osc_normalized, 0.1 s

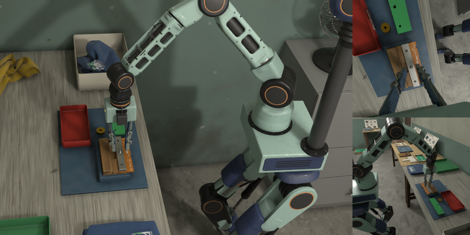R 532 -2 91, -1 0 -100, -100 -6 1, 32. Base. Camera 627 1343 1365, -15 -75 -65, -99 13 8

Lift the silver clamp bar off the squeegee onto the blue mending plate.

[0.000, -0.001, -0.041, 0.000, 0.000, 0.000, 0.54, 0.000, 0.000, 0.000]
